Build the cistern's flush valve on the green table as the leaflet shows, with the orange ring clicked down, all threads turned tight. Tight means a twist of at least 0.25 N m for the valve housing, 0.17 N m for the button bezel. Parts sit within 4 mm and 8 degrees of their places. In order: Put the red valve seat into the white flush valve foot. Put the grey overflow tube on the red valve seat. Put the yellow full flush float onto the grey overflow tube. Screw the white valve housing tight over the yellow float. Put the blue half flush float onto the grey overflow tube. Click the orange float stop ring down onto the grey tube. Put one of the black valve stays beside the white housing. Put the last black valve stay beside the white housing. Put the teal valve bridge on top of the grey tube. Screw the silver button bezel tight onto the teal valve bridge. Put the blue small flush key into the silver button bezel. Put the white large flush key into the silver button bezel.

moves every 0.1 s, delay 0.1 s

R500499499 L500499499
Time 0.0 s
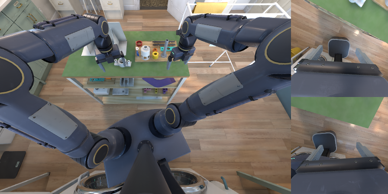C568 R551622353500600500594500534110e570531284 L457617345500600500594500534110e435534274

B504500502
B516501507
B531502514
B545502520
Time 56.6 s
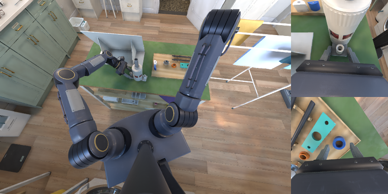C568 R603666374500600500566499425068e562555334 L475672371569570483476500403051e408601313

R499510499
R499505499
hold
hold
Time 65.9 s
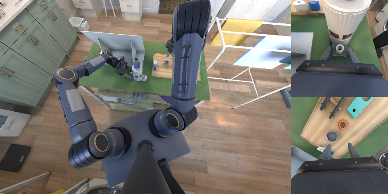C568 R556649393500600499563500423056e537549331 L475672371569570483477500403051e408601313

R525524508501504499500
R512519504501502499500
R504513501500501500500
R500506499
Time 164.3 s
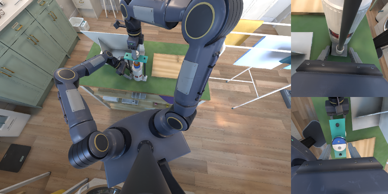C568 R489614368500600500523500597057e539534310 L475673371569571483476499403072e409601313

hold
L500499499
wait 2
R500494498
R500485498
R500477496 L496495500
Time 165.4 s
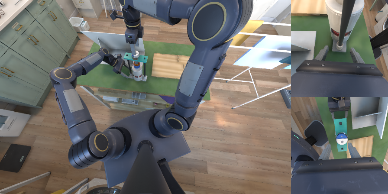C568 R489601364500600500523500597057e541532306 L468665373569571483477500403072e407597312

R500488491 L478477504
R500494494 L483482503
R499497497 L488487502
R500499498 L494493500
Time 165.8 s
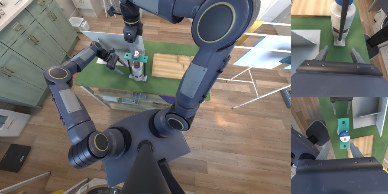C568 R488597362500600500523500597080e542531304 L460658375569571483476500403072e405595310

hold
L500499499
hold
hold
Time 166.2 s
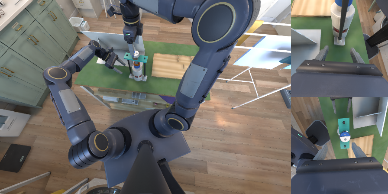C568 R488597361500600500523500597080e542531304 L459657375569570483476500403072e405594310

hold
hold
hold
hold
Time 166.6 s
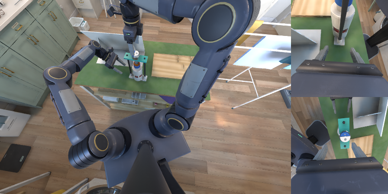C568 R488597361500600500523500597080e542531304 L460657375569570483476500403072e405594310

hold
hold
hold
hold
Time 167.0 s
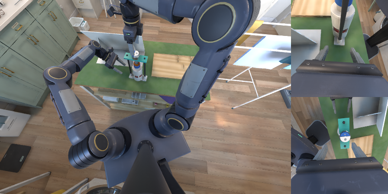C568 R488597361500600500523500597080e542531304 L460657375569570483476500403072e405594310

done
